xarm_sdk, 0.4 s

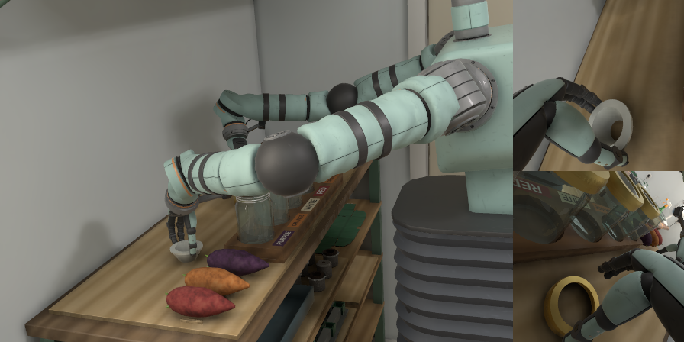R 561 -76 59, 0 0 -100, -50 87 0, 81, tips 13 -10 103, 18 88 104, 3 89 106. L 567 253 40, 0 0 -100, -76 65 0, 64, tips 12 -1 104, 18 -77 106, 3 -78 105. Base. Camera -17 1247 539, 37 -88 -30, -93 -36 -9
right.set_servo_cartesian([560.5, -76.4, 58.8, 179.9, -0.2, -150.3])
right.set_gripper_position(850)
right.move_thumb(12.6, -10.2, 103.3)
right.move_index(18.2, 88.4, 104.5)
right.move_middle(3.2, 89.3, 105.6)
left.set_servo_cartesian([567.0, 252.6, 40.2, 179.9, 0.0, -130.7])
left.set_gripper_position(673)
left.move_thumb(12.4, -1.2, 104.3)
left.move_index(18.0, -77.0, 105.5)
left.move_middle(3.3, -78.4, 105.2)
base.move(0.0, 0.0, 0.0)

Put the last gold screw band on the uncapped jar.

right.set_servo_cartesian([560.5, -76.6, 58.7, 179.9, -0.2, -150.3])
right.move_thumb(12.3, -10.3, 103.4)
right.move_index(18.1, 89.2, 104.5)
right.move_middle(3.3, 89.5, 105.6)
left.set_servo_cartesian([567.1, 252.9, 39.8, 179.9, 0.0, -130.7])
left.set_gripper_position(490)
left.move_thumb(13.7, -19.6, 104.4)
left.move_index(17.0, -67.7, 106.5)
left.move_middle(3.2, -74.9, 105.2)
base.move(0.0, 0.1, 0.0)
